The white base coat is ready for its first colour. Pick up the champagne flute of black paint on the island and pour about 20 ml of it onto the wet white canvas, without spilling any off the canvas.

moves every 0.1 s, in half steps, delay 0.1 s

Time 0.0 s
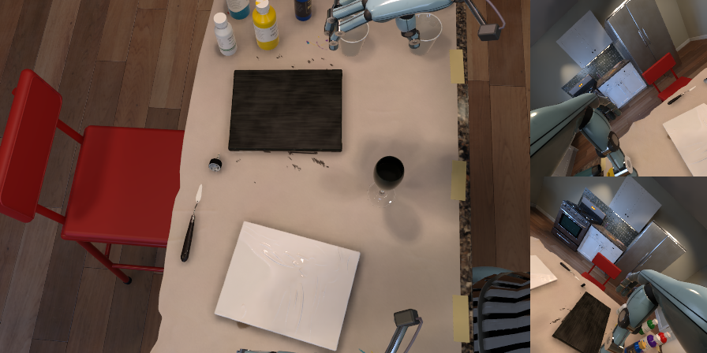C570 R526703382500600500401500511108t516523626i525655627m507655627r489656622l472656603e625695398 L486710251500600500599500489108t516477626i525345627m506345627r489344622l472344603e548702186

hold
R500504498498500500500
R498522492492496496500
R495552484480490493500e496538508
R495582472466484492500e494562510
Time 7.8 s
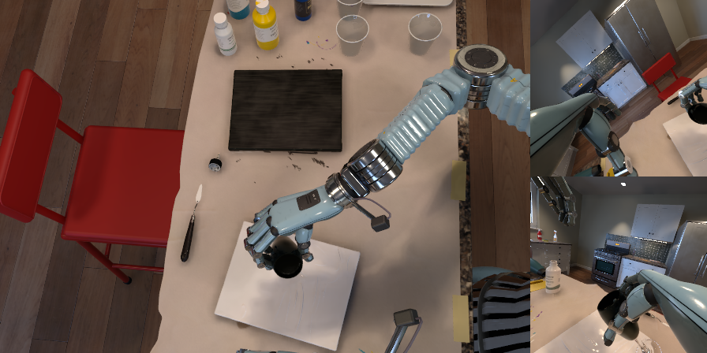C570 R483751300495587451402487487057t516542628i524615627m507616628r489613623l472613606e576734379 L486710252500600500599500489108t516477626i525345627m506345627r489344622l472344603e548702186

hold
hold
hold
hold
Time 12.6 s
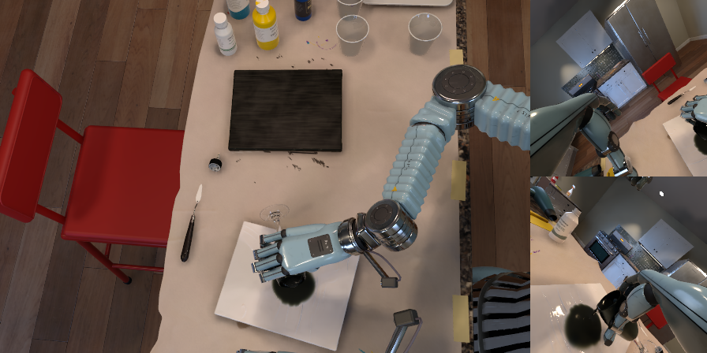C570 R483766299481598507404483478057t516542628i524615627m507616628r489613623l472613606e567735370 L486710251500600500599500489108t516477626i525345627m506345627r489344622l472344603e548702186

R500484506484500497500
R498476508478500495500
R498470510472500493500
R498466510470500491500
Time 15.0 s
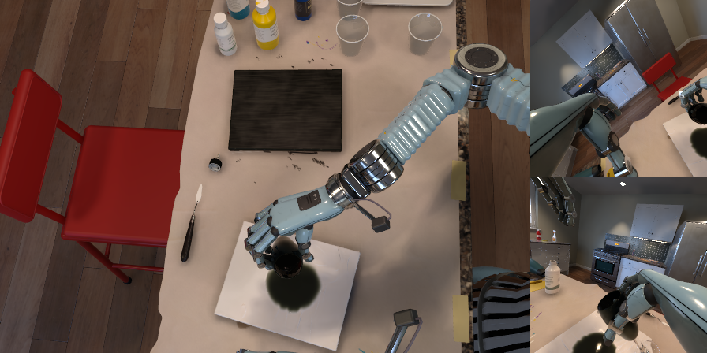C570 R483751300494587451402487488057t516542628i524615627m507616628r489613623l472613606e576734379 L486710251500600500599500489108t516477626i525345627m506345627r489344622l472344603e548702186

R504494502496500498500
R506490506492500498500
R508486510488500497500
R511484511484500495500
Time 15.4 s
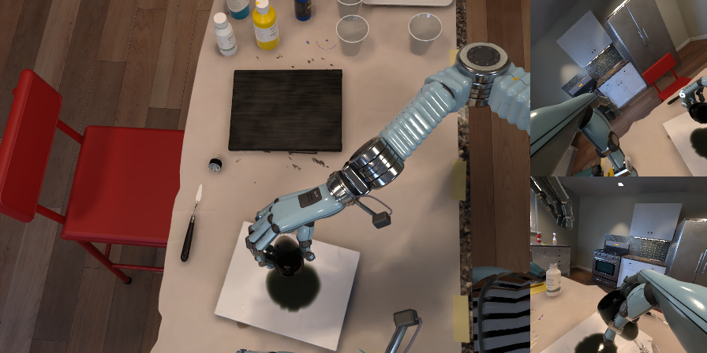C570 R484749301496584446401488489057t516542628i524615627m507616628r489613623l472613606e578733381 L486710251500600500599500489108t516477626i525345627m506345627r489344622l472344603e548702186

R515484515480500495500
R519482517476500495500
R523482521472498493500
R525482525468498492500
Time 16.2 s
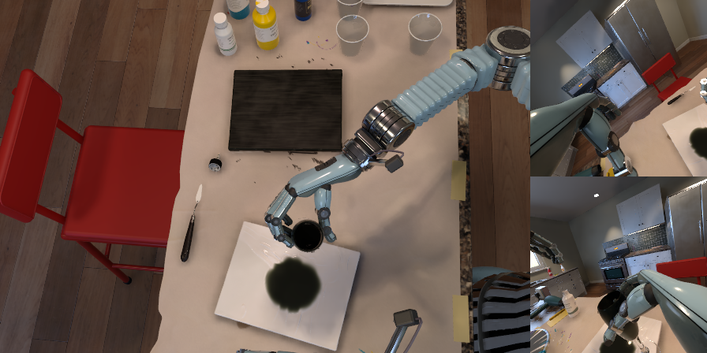C570 R494742309503555416400494492057t516542628i524615627m507616628r489613623l472613606e592735389 L486710251500600500599500489108t516477626i525345627m506345627r489344622l472344603e548702186

R548498540465500490500
R558502547467500490500
R569504555472498493500
R577506560478498495500
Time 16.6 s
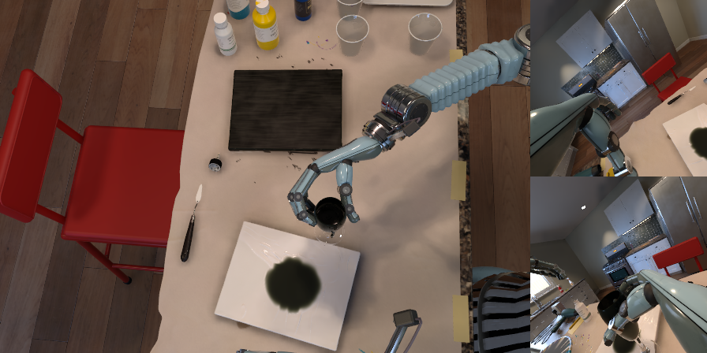C570 R506741318505532405400499494057t516542628i524615627m507616628r489613623l472613606e607740393 L486710251500600500599500489108t516477626i525345627m506345627r489344622l472344603e548702186

R579508562486498497500
R579508558494498498500
R575514556
R571520551
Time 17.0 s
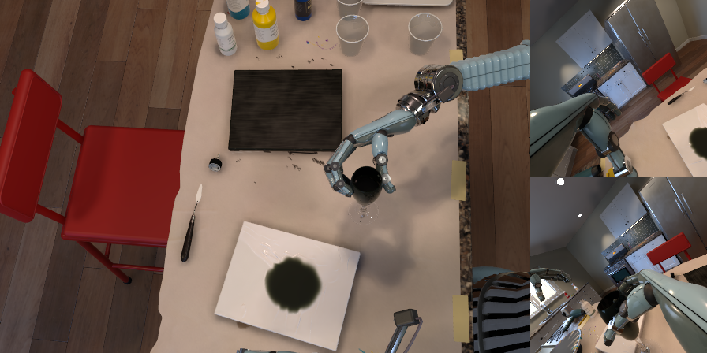C570 R523742332505523403400500495057t516542628i524615627m507616628r489613623l472613606e628747393 L486710252500600500599500489108t516477626i525345627m506345627r489344622l472344603e548702186

R556530541
R540538530
R523540517
R512538505
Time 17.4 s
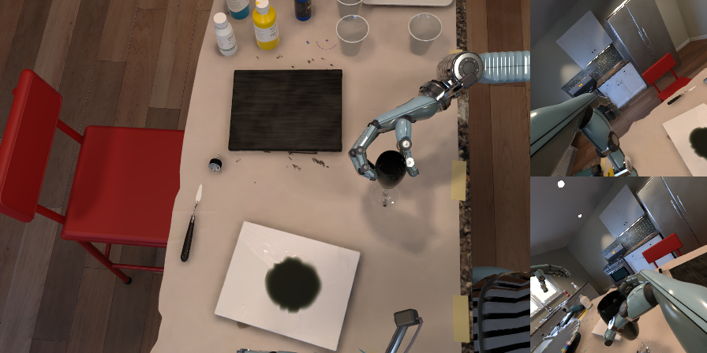C570 R534749340505523403400500495057t516542628i524615627m507616628r489613622l472613606e642752389 L486710252500600500599500489108t516477626i525345627m506345627r489344622l472344603e548702186

R504528500
R502520500
R502514500
R500512500
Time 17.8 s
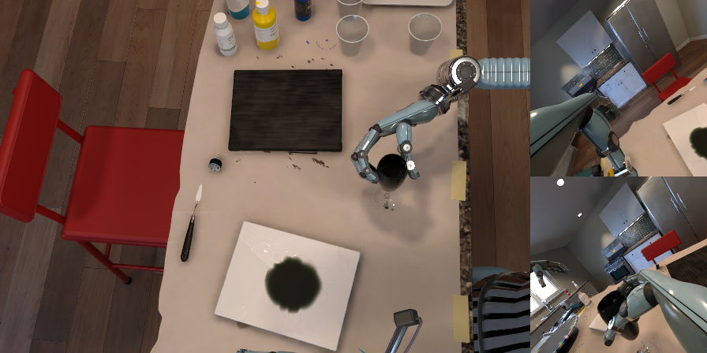C570 R535755341506523403400500494057t516542628i524615627m507616628r489613623l472613606e644757386 L486710251500600500599500489108t516477626i525345627m506345627r489344622l472344603e548702186

hold
hold
R502502500
hold
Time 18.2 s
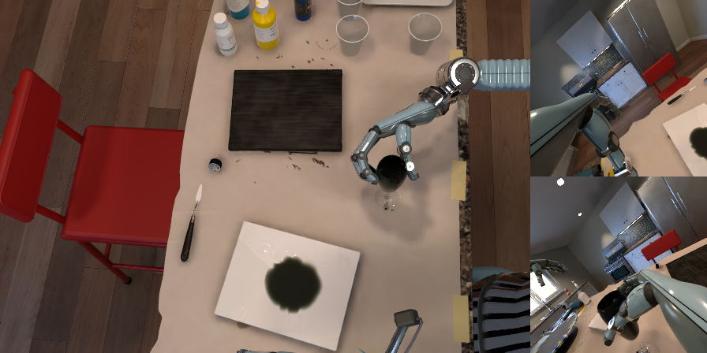C570 R535756341506523403400500494057t516542628i524615627m507616628r489613622l472613606e644757386 L486710251500600500599500489108t516477626i525345627m506345627r489344622l472344603e548702186

R500502500i500490498
Rt500505500i500495499m500497499r500499500
R500500500t500500501i500501500m500501500r500501500
Rt500499502i499502500m500503500r500503500l500503500
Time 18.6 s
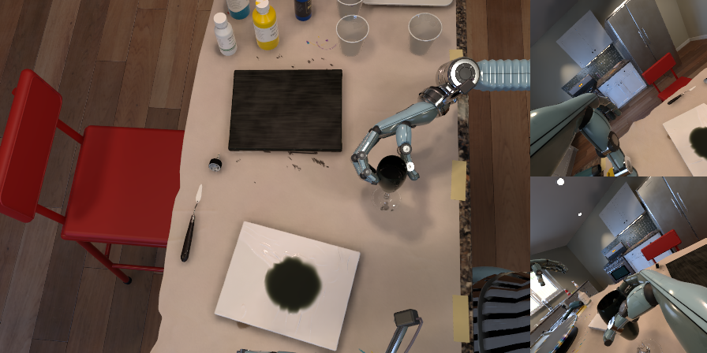C570 R535756341506523403400500494059t516541628i525616627m507617628r489613622l472613606e644757386 L486710251500600500599500489108t516477626i525345627m506345627r489344622l472344603e548702186

Rt501500500i499504500m500504500r500505500l500505500
R500500500498500500500t500488498i500520499m500519500r500518501l500521500
Rt500484497i500533500m500530502r500532501l500536500
Rt499486498m500525499r500528500l499537493
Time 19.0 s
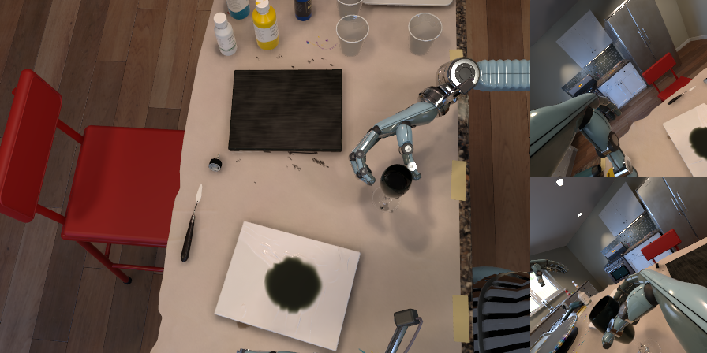C570 R535756341506522403400500494089t516532628i524638628m507636629r489634624l472638609e644757386 L486710252500600500599500489108t516477626i525345627m506345627r489344622l472344603e548702186

Rt500492499i500514500m500519498r500517498l500518494
R500496506t500496499i500507499r500511498l501503498
R501494514
R499494522t500498499
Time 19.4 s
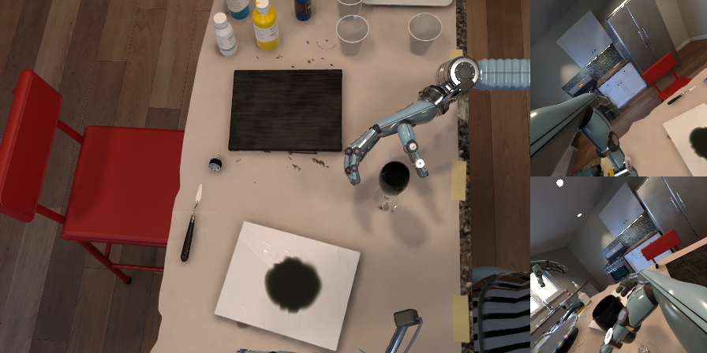C570 R535755342506522403400500494108t516524627i524654627m507655628r489655622l472655603e643757386 L486710251500600500599500489108t516477626i525345627m506345627r489344622l472344603e548702186

R499494526
R497492530e494488508
R498486534
R498480540
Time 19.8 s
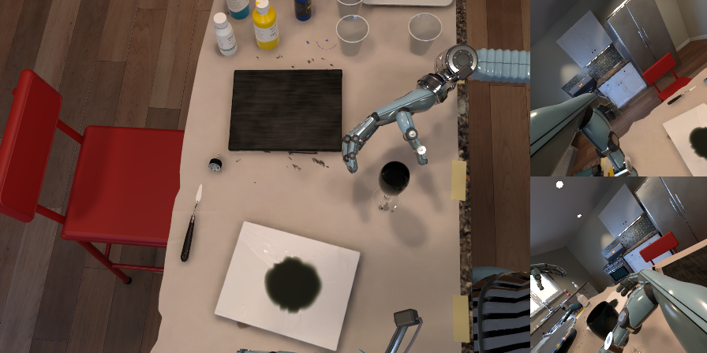C570 R534753348506522403400500494108t516523626i524655627m507655628r489656622l472655603e643756387 L486710251500600500599500489108t516477626i525345627m506345627r489344622l472344603e548702186

R496470546
R496460542
R498452532
R499452522
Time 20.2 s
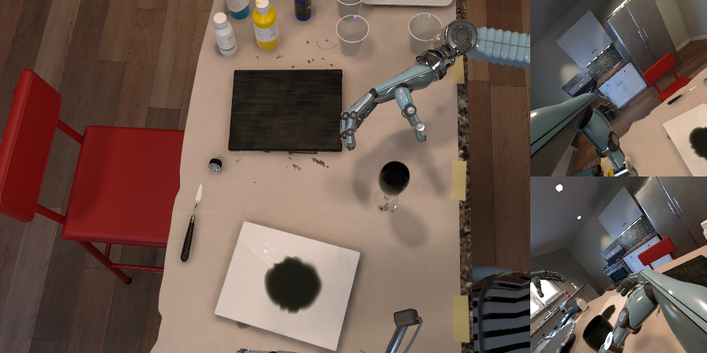C570 R534745358506522403400500494108t516523626i524655627m507655628r489656622l472655603e640751390 L486710252500600500599500489108t516477626i525345627m506345627r489344622l472344603e548702186

R501458516
R500468510
R500478504
R500488502
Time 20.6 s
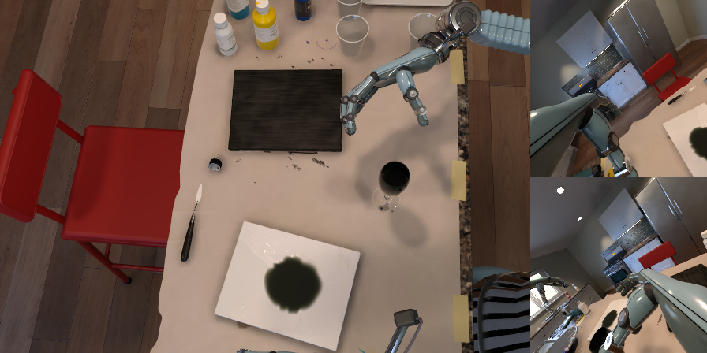C570 R533738361506522403400500494108t516523626i524655627m507655628r489656622l472655603e639747392 L486710251500600500599500489108t516477626i525345627m506345627r489344622l472344603e548702186

R500494500
hold
hold
hold
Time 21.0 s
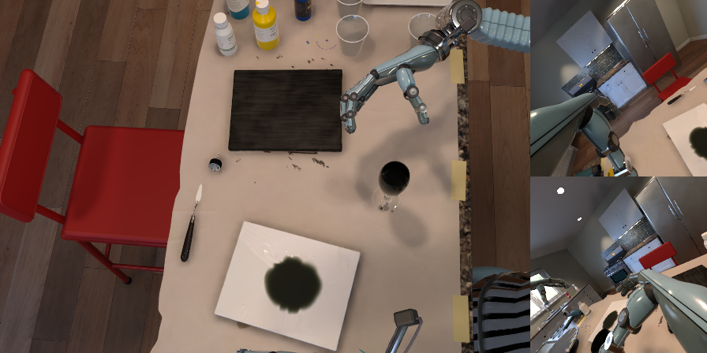C570 R533737361506522403400500494108t516523626i524655627m507655628r489656622l472655603e639747392 L486710251500600500599500489108t516477626i525345627m506345627r489344622l472344603e548702186

hold
hold
hold
hold
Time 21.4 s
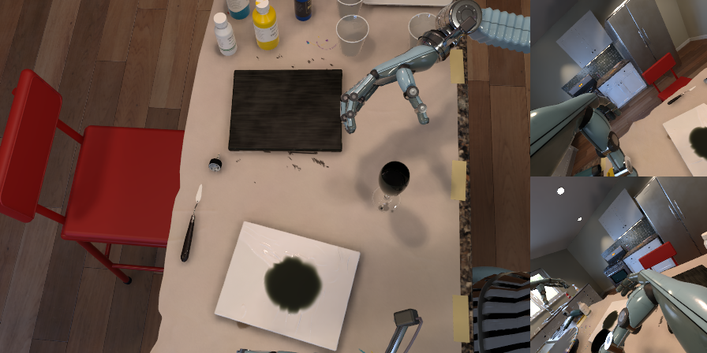C570 R533737361506522403400500494108t516523626i524655627m507655628r489656622l472655603e639747392 L486710252500600500599500489108t516477626i525345627m506345627r489344622l472344603e548702186

hold
hold
hold
hold
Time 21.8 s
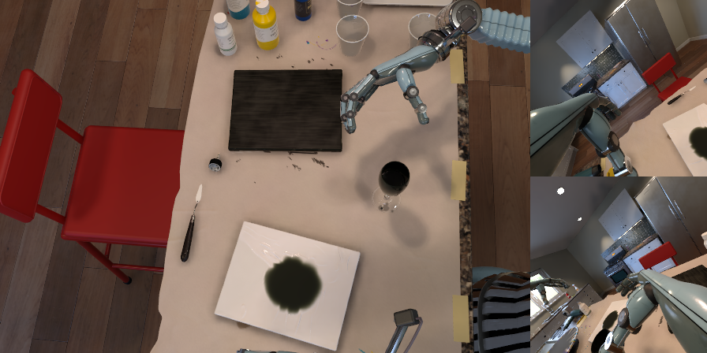C570 R533737361506522403400500494108t516523626i524655627m507655628r489656622l472655603e639747392 L486710252500600500599500489108t516477626i525345627m506345627r489344622l472344603e548702186

hold
hold
hold
hold
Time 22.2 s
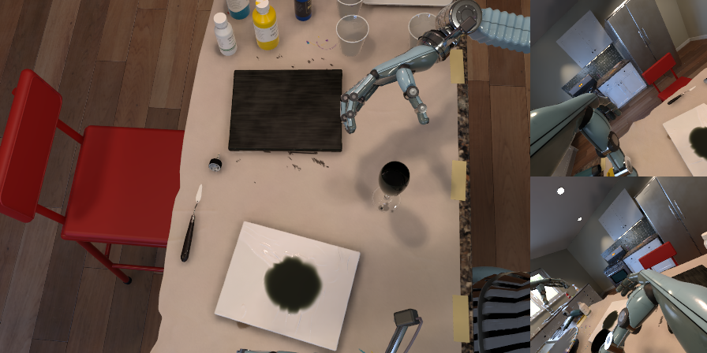C570 R533737361506522403400500494108t516523626i524655627m507655628r489656622l472655603e639747392 L486710251500600500599500489108t516477626i525345627m506345627r489344622l472344603e548702186

done
